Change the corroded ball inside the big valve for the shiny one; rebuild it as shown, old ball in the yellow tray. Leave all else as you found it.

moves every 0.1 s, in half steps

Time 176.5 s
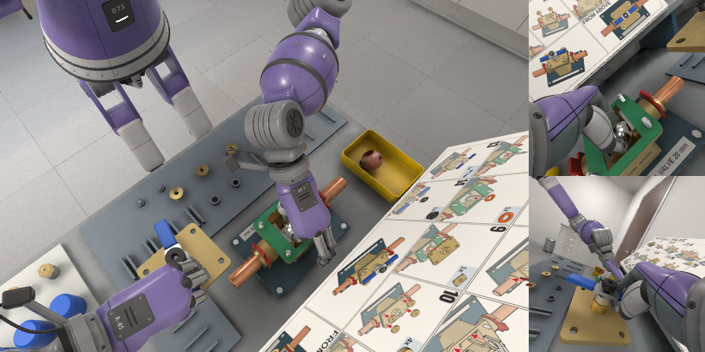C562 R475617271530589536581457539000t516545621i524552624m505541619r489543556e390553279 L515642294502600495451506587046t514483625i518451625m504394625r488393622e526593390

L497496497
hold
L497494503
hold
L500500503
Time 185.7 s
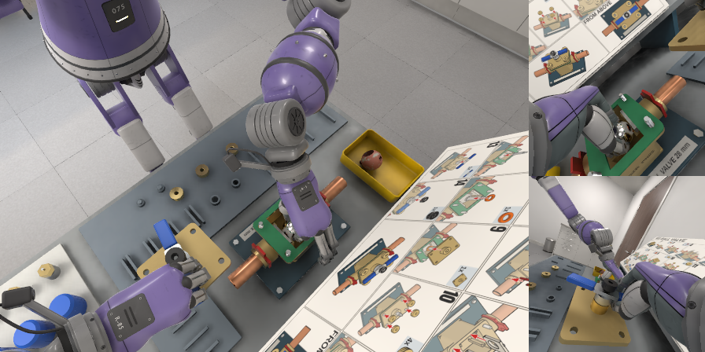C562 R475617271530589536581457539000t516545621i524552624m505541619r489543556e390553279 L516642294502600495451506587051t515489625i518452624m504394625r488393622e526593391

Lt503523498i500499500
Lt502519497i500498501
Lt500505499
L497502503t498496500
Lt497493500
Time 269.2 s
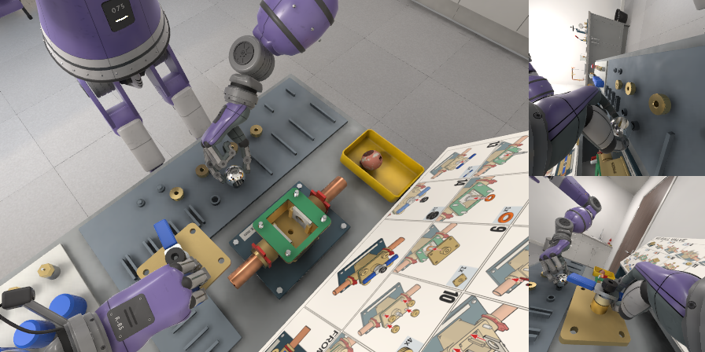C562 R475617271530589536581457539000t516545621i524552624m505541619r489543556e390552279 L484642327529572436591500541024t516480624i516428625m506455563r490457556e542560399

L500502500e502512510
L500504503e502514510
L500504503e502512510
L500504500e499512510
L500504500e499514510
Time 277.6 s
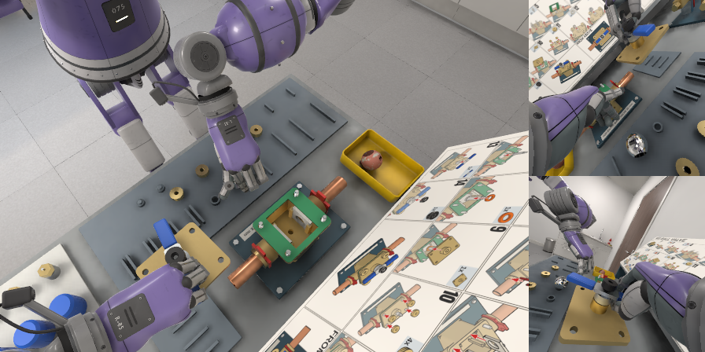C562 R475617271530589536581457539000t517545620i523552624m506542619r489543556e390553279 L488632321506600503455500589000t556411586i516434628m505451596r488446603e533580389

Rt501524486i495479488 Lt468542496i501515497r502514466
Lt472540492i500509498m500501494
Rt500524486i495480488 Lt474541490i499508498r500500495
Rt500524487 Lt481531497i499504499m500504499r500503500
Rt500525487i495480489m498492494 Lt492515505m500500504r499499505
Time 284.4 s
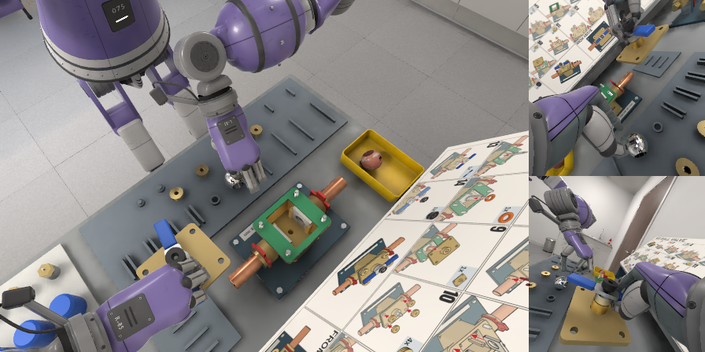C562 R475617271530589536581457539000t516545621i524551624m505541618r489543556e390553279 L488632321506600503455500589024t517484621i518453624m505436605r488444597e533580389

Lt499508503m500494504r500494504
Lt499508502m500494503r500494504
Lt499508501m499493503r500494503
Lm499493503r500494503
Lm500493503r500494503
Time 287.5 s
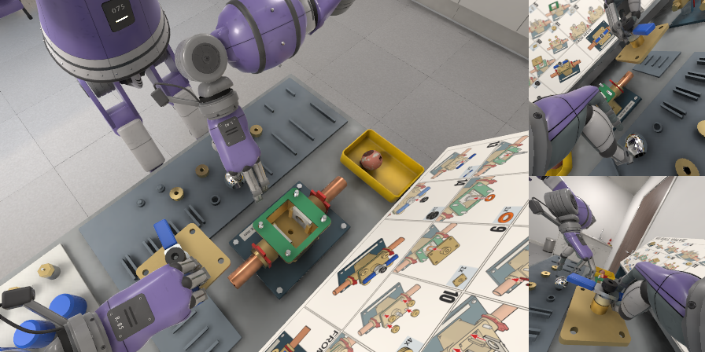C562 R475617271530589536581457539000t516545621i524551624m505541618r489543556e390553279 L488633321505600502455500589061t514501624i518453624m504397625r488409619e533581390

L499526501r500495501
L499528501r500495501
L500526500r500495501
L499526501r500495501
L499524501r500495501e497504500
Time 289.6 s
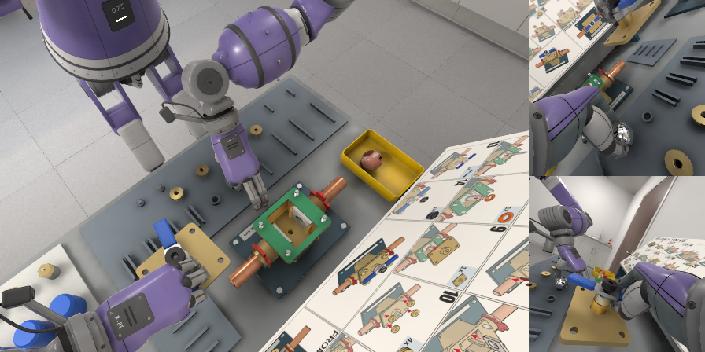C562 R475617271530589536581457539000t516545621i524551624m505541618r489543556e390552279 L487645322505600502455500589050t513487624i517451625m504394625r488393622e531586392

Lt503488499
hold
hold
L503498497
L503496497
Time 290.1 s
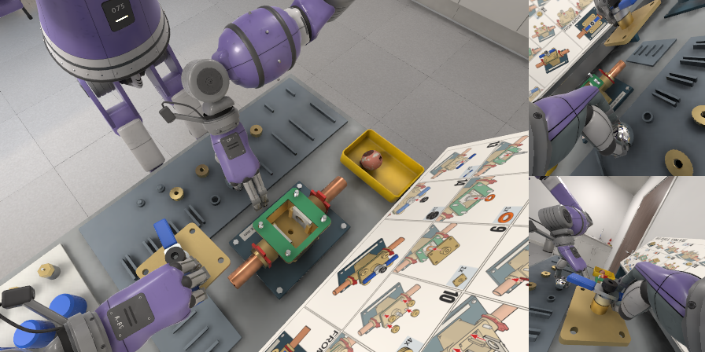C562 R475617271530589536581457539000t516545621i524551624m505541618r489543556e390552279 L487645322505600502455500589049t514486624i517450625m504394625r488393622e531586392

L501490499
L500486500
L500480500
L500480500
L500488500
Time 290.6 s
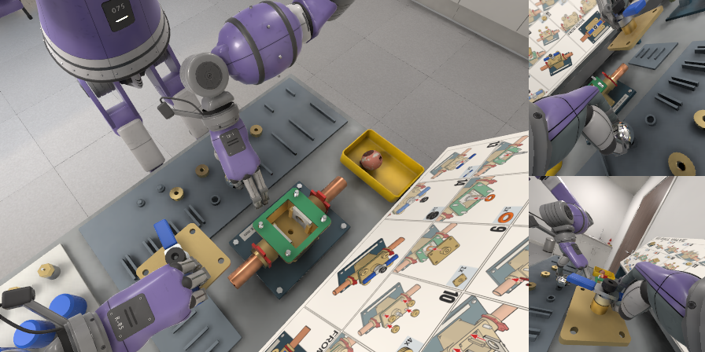C562 R475617271530589536581457539000t516545621i524551624m505541618r489543556e390552279 L487641322505600502455501589048t515484624i517449626m504394625r488393622e531585391

hold
L499496501
hold
L500498500
hold
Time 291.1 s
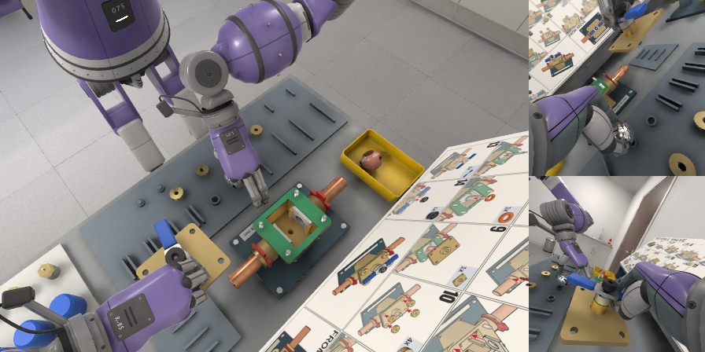C562 R475617271530589536581457539000t516545621i524551624m505541618r489543556e390552279 L487641321505600502455501589048t515484624i517449626m504394625r488393622e531584391

hold
hold
L501472501497498500500
L506442500492496500500e513476501
L514424491489494501500e517466502
L525422482487494499500e517464502
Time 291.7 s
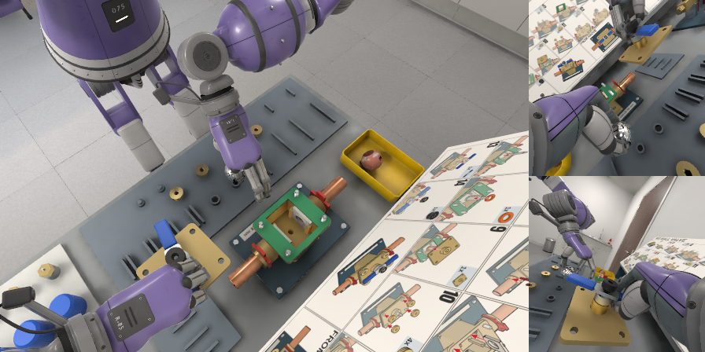C562 R475617271530589536581457539000t516545621i524551624m505541618r489543556e390552279 L488633321505600498453504588048t515484624i517448626m504394625r488393622e534580392

L547442459e516464501
L570468437e513468498
L578486425e507474493
L578492425e502478489
L566498436e498486487
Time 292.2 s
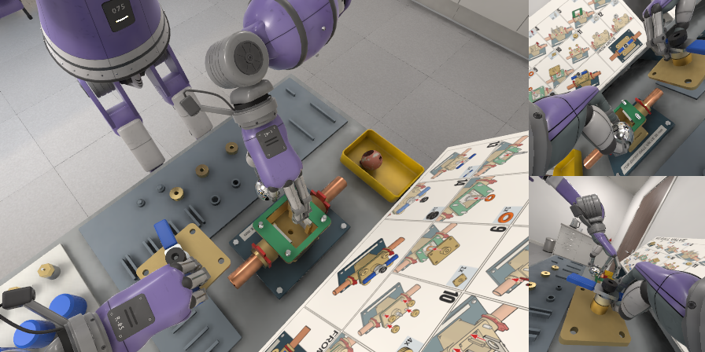C562 R475617271530589536581457539000t516545621i524551624m505541618r489543556e390552279 L505623305505600494451507587048t515484624i517448626m504394625r488393622e536573390

L551504449e495494488
L538510461e495500488
L528512472e494502489
L515508484e497502494
L504502496
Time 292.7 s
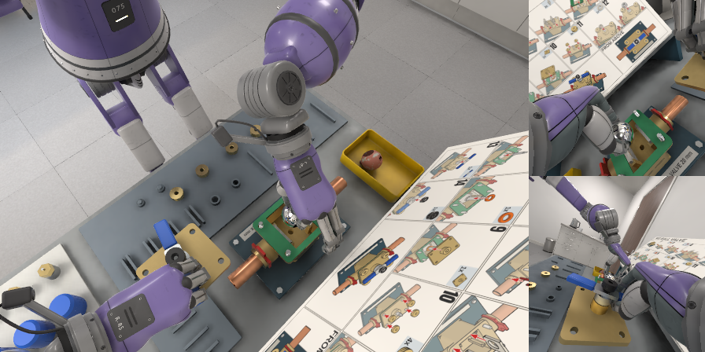C562 R475617271530589536581457539000t516545621i524551624m505541618r489543556e390552279 L515625295505600494451508587048t515484624i517448626m504394625r488393622e535572387

hold
hold
hold
hold
L499510501
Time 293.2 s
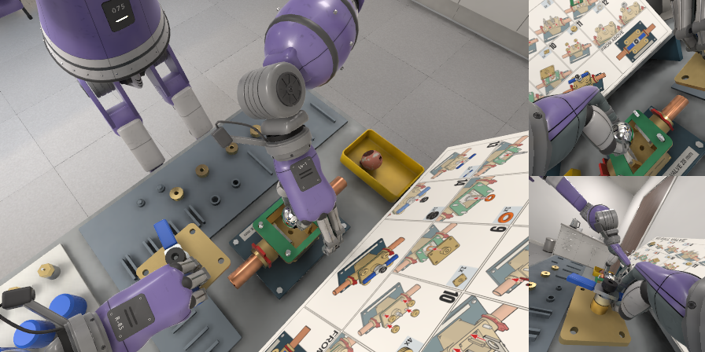C562 R475617271530589536581457539000t516545621i524551624m505541618r489543556e390552279 L515625295506600494451508587048t515484624i517448626m504394625r488393622e535572387

L497522503
L499530501
L499532501
L499532501
L499532501499500499500
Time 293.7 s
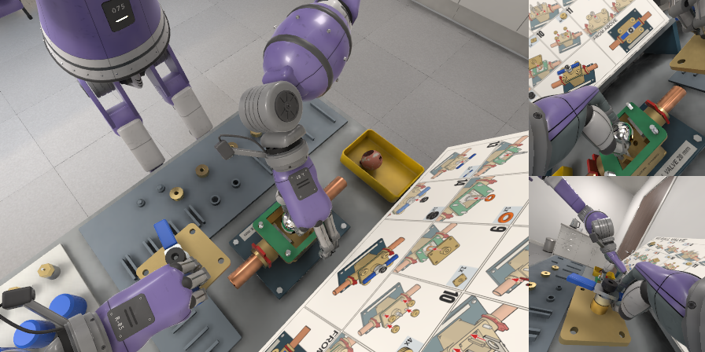C562 R475617271530589536581457539000t516545621i524551624m505541618r489543556e390552279 L515634295506600494451508587048t515484624i517448626m504394625r488393622e533577387

L500528500
L500522500
L499518501e497502497
L499512501
hold
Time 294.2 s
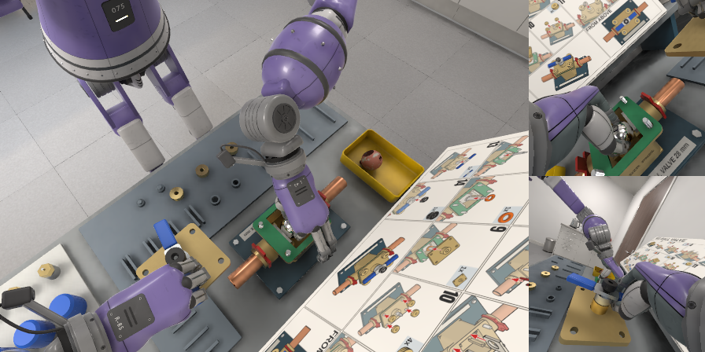C562 R475617271530589536581457539000t516545621i524551624m505541618r489543556e390552279 L515639295506600493451509587048t515484624i517448626m504394625r488393622e532579387

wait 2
L501498501
L501500501
L501502501501498501500
L500502500
L500502500
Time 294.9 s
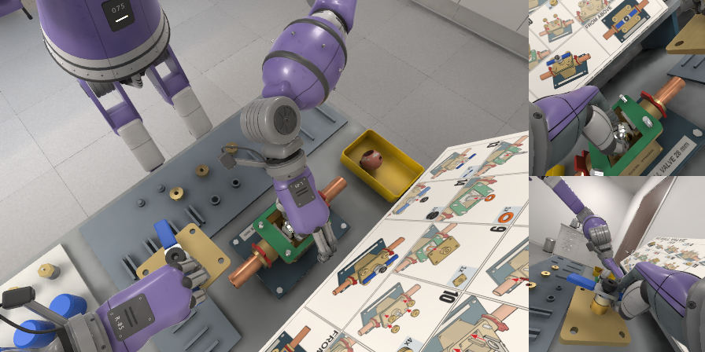C562 R475617271530589536581457539000t516545621i524551624m505541618r489543556e390552279 L515640295506600494450508587048t515484624i517448626m504394625r488393622e532579387

L499502501
L499504501
L499504501
L499504501
L499504501
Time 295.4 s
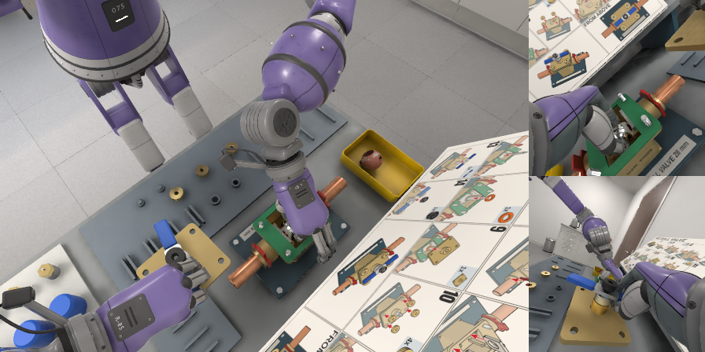C562 R475617271530589536581457539000t516545621i524551624m505541618r489543556e390552279 L515641295506600494450508586048t515484624i517448626m504394625r488393622e531580387

hold
L500502500
hold
hold
L500500503t500508500i500501500
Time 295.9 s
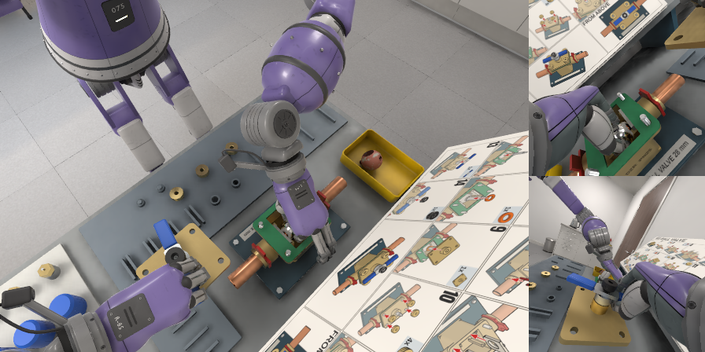C562 R475617271530589536581457539000t516545621i524551624m505541618r489543556e390552279 L515642295506600494450508587048t515484624i517448626m504394625r488393622e531580387

Lt501521499
Lt502523499
Lt502521498i500499500
Lt501519497i500499500
Lt500513498
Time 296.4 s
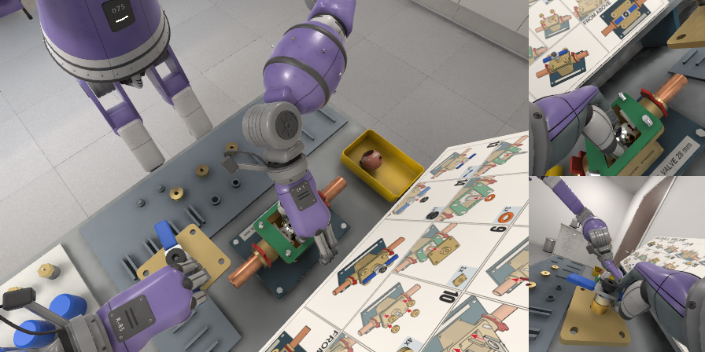C562 R475617271530589536581457539000t516545621i524551624m505541618r489543556e390552279 L516642294506600494450508586061t516498625i517451625m504394625r488393622e531580387

Lt500510498
hold
Lt501510498
Li500499501
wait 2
L492500506t499510498
L490498508
L493496507t498510498
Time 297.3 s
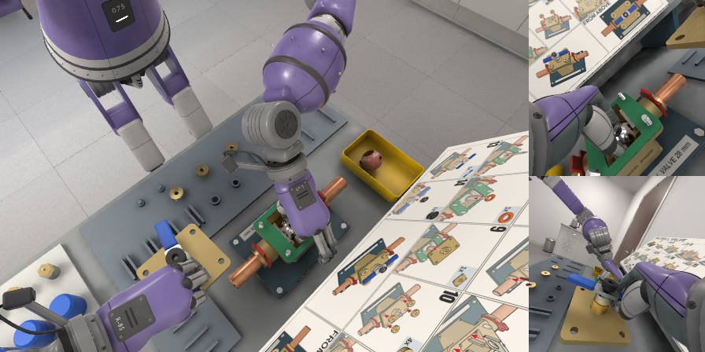C562 R475617271530589536581457539000t516545621i524551624m505541618r489543556e390552279 L516642295506600494450508586062t515498625i517449626m504394625r488393622e531580387

L495494506
L495492506
L496490504
L496490502t500511498
L496490502
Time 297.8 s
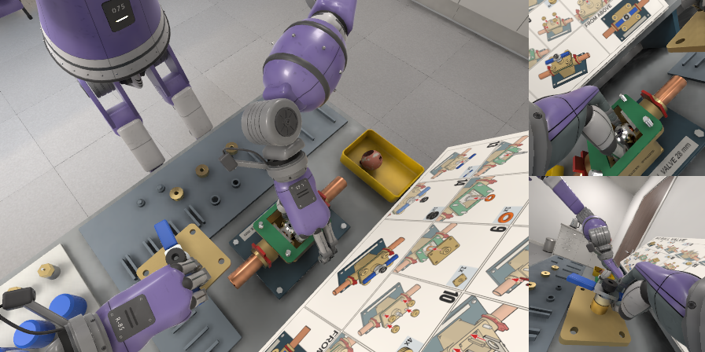C562 R475617271530589536581457539000t516545621i524551624m505541618r489543556e390552279 L516641295506600494450508586063t514499625i517449626m504394625r488393622e532580387

Lt501510498
L496494504t501510498
L496496504
Lt501511497
Lt505510498
Lt506505498
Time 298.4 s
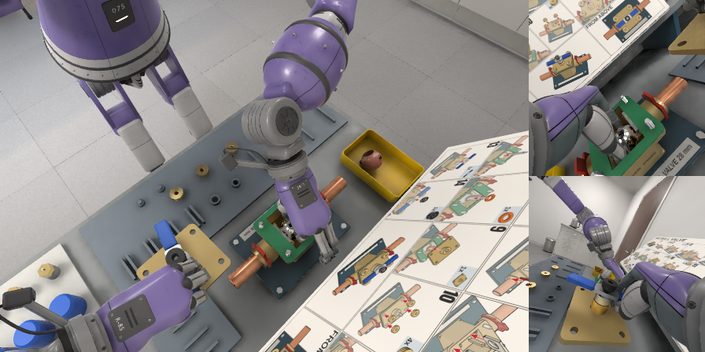C562 R475617271530589536581457539000t516545621i524551624m505541618r489543556e390552279 L516640294506600494450508586065t515501625i517449626m504394625r488393622e532580387

Lt507501499
Lt507497498
Lt505498499
Lt502502499
Lt499509500
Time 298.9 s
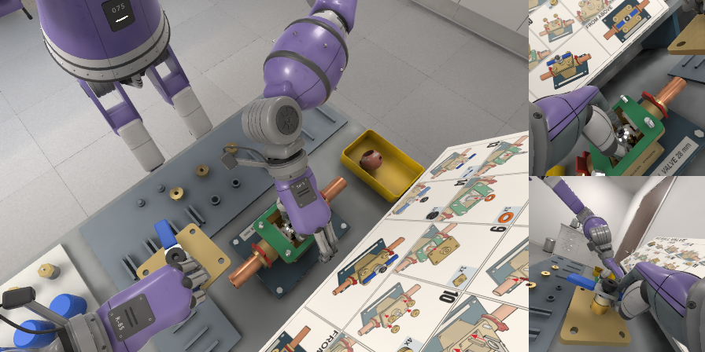C562 R475617271530589536581457539000t516545621i524551624m505541618r489543556e390552279 L516640295505600494451508587057t518493624i517448626m504394625r488393622e532579387

Lt496516499
Lt494522497
Lt493523494
Lt495518494
Lt498510496
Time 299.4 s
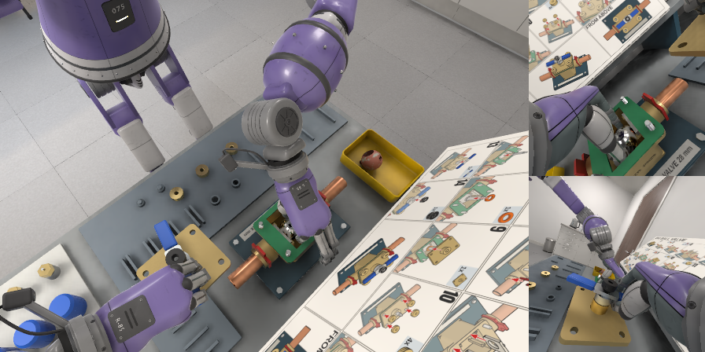C562 R475617270530589536581457539000t516545621i524551624m505541618r489543556e390552279 L516640294506600494450508586068t512504625i517449626m504394625r488393622e532580387

Lt500510497
Lt502511497
L496494507t504513497
L496490504t506514497
L496484502t506514497
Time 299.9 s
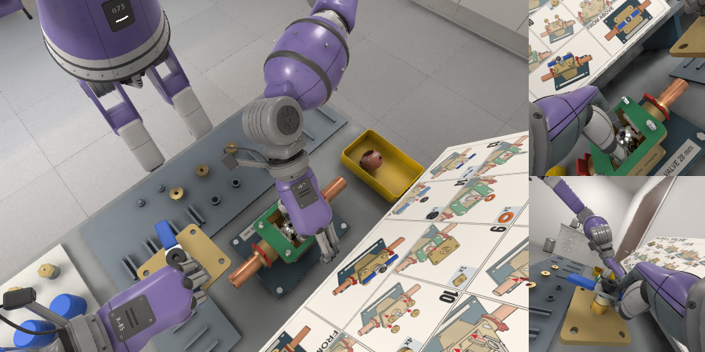C562 R475617271530589536581457539000t516545621i524551624m505541618r489543556e390552279 L516639294506600494450508586067t515503625i517449626m504394625r488393622e532579387

L497478500t506513497
L496476502t504510497
L496472502t501509497
L496464502t497509497
L497456503t494508497e510474498
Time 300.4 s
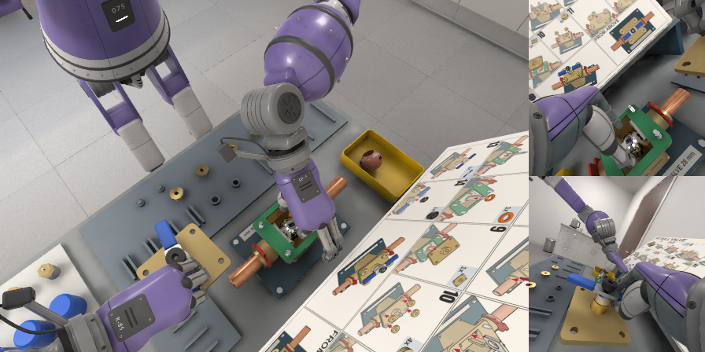C562 R475617271530589536581457539000t516545621i524551624m505541618r489543556e390552279 L516631294506600494451508587072t516508623i517449626m504394625r488393622e533576387

L497454503t494506498e510472498
L499460501t494502499e508478500
L500476500t494500499
Lt495499499
hold
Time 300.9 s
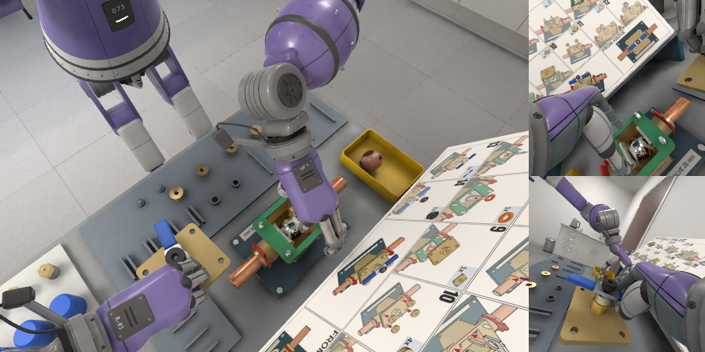C562 R475617271530589536581457539000t516545621i524551624m505541618r489543556e390553279 L516625294506600494450508587075t507512621i517449626m504394625r488393622e534572386

hold
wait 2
L500496503500502500500
L504482514499506499500
L510470528500512497500
L517474553500520494500
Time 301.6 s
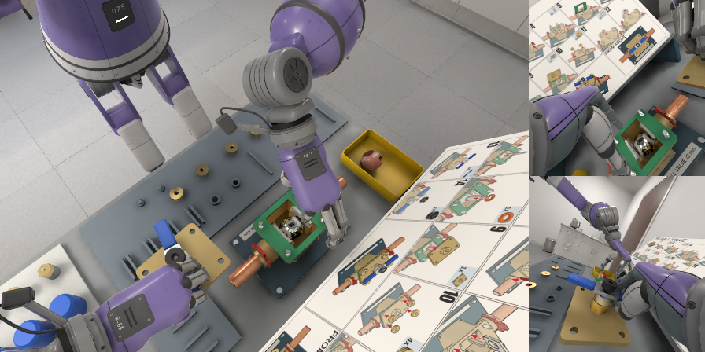C562 R475617271530589536581457539000t516545621i524551624m505541618r489543556e390553279 L517621298507600493456509589075t506511621i517449626m504394625r488393622e537570390

R503494503 L522484574498530493500
R522494512501502501500 L526490585498536493500e534476603
R547494523503502500500 L527492584498536493500e525472603
R571494534504504501500 L529492585498534493500e518472605
R584498541504504501500 L529494585501534493500
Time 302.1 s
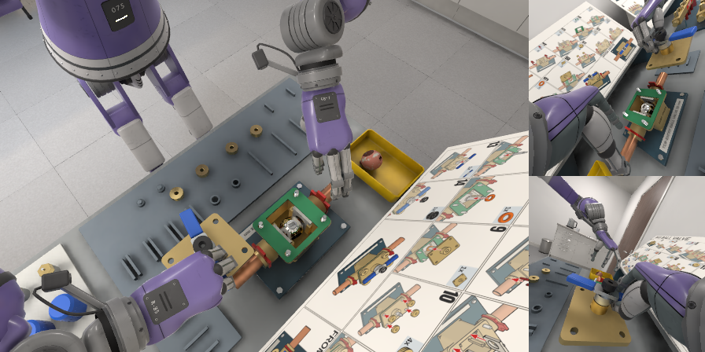C562 R487617276531588537582456537000t516545621i524551624m505541618r489543556e395553279 L524618320511599489487513598075t506511621i517449626m504394625r488393622e544564416

R590494546506504500500 L527490584501534493500
R589494545504506498500 L524490575498532493500
R581494541503506500500 L517494556500524494500
R573496539503504500500 L513496536500516497500
R567496536 L505498518
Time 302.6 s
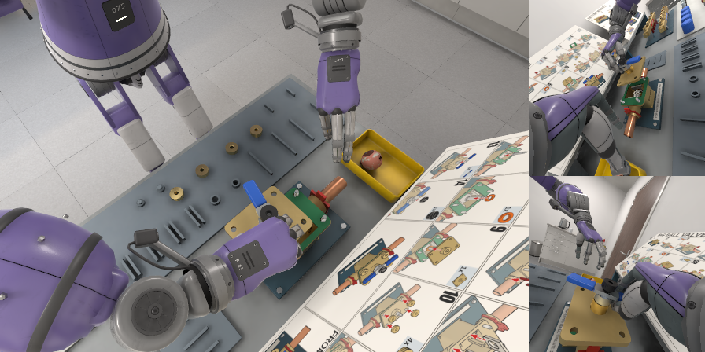C562 R507617286533587538583454533000t516545621i524551624m505541618r489543556e411556280 L529616334514598485509514599075t506511621i517449626m504394625r488393622e544558436

R559500537
R543508527
R523516516
R510524507
R501524501
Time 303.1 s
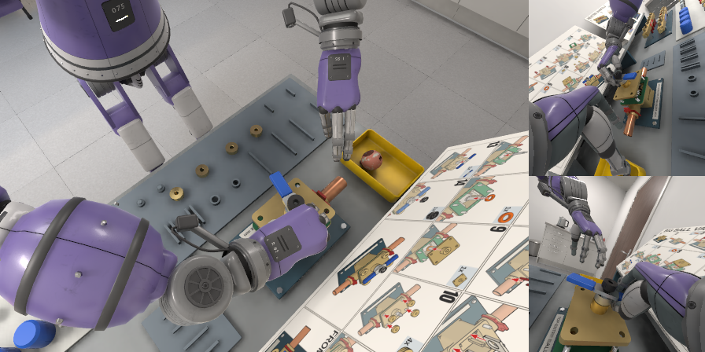C562 R518621293533586538583454533000t516545621i524551624m505541618r489543556e420560283 L530616335513598485510513599075t506511621i517449626m504394625r488393622e544558437

R499516499
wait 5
R499494499
hold
hold
hold
Li499497501m500501500
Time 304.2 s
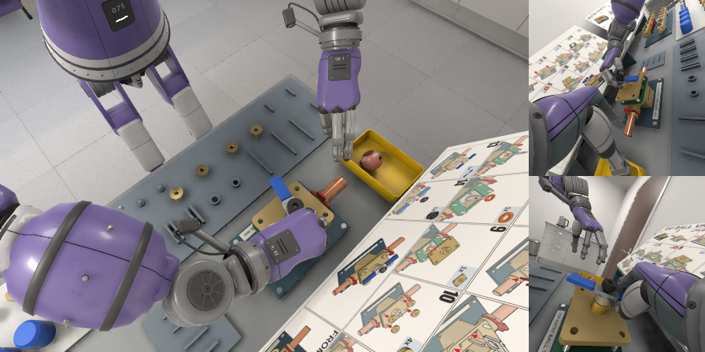C562 R518624292533586538582454533000t516545621i524551624m505541618r489543556e421562284 L530617335513598485510513599075t506511621i517449626m504394625r488393622e544558437

Lt502500501i498483503m500515500r499508501
Lt505501501i498465502m500547485r500539496
Lt507501502i499455498m501554465r502563470
Lt506500502m502540454r502552450
Lt504499501m502516466r503524455
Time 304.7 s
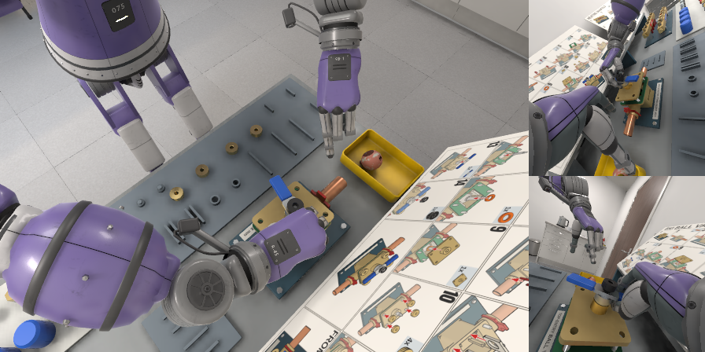C562 R518624292533586538582454533000t516545621i524551624m505541618r489543556e421562284 L530617335513598485510513599070t514512623i515401626m506454584r490459582e544558437

Lt502500500i500490497r501504475
Lm500501495
Rt500526486i494480489m498494495 Lr500500496
Rm499494495
hold
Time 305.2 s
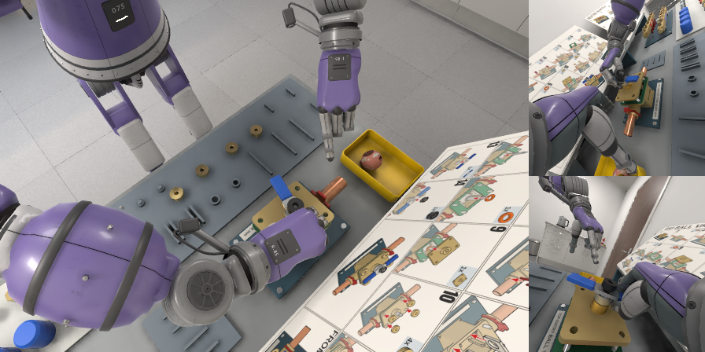C562 R518624292533586538582454533000t517545621i524552624m505541618r489543556e421562284 L530617335513598485510513599072t515513623i515394624m506456575r490460567e544558437

Rt500526487i494478489m499492495
hold
R497494500i494478488m499494496
R497494500501500499500
R497496500
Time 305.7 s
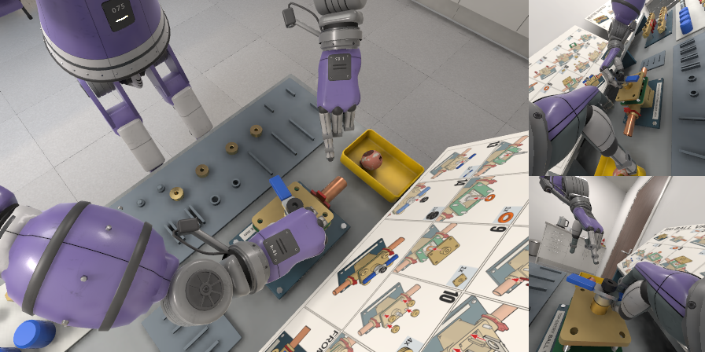C562 R517624292534586538582453533000t516545621i524551624m505541618r489543556e420562283 L530616335513598485510513599073t515513623i515394624m506456575r490460566e544558437

R497498500501502499500
R499498499
R499498499501500501500
R500498500
hold
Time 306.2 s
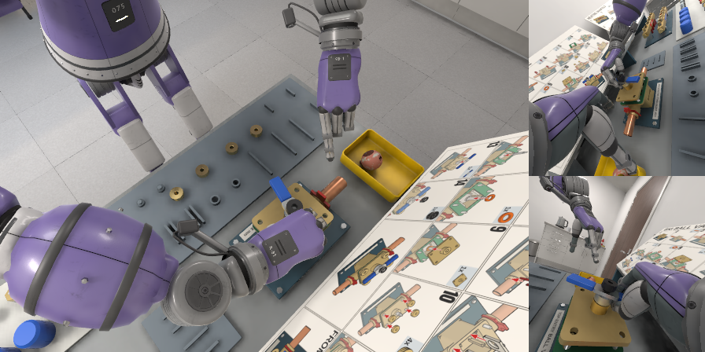C562 R517625292535586538582453532000t516545621i524551624m505541618r489543556e420563283 L530617335513598485510513599073t515513623i515394624m506456575r490460566e544558437

R499496501
R497496503
R496496502
R496496499
R498494496
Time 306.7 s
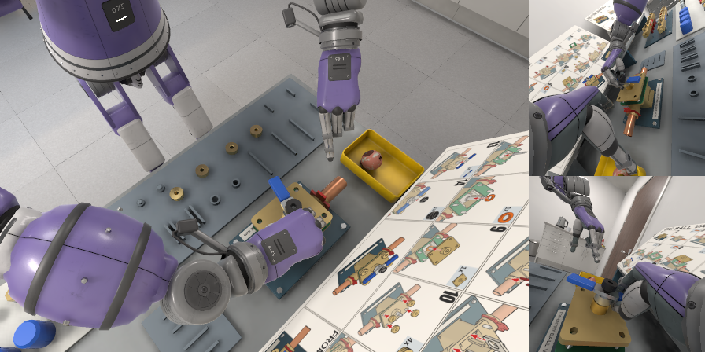C562 R517625293535586538582453532000t516545621i524551624m505541618r489543556e420563283 L530616335513598485510513599073t515513623i515394624m506456575r490460566e544558437

hold
R501496499
hold
R500496503
hold
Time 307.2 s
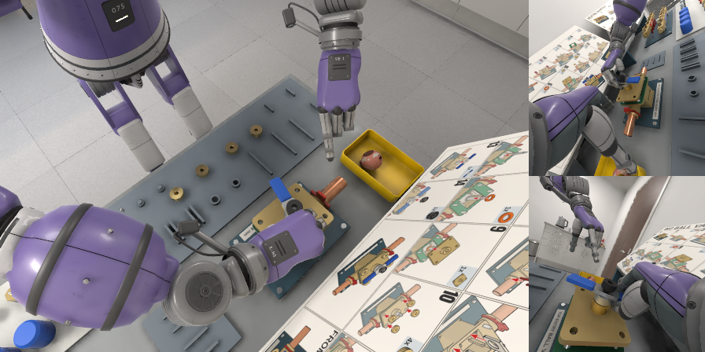C562 R517626293535586538582453532000t516545621i524551624m505541618r489543556e420564284 L530617335513598485510513599073t515513623i515394624m506456575r490460566e544558437

R499500501
R497502500
R497504500
R499504499
R499506499
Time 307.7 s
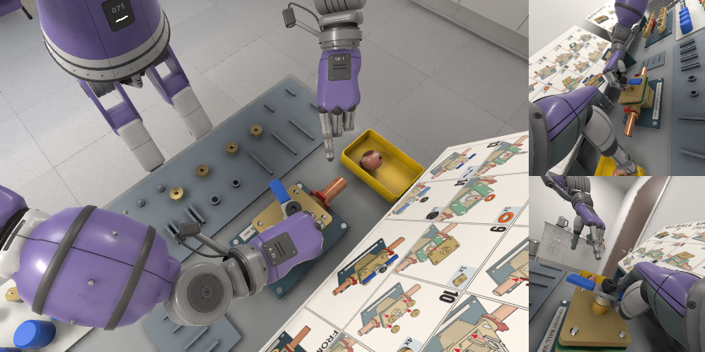C562 R517628293535586538582453532000t516545621i524551624m505541618r489543556e420565284 L530616335513598485510513599073t515513623i515394624m506456575r490460566e544558437

R499506499
R497508500
hold
R499494499
hold
